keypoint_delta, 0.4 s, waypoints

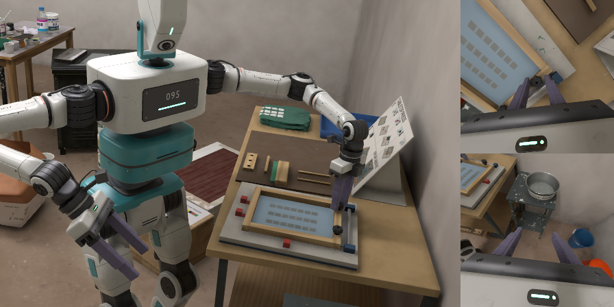R -139 727 894, 70 71 -6, -8 0 -100, 80. L 428 832 1377, 0 100 0, 73 0 68, 40. Base. Camera 1719, 4 45 89, 100 -9 0

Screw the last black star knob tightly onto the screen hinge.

R500500500 L500500500479499514520499486 B500500500
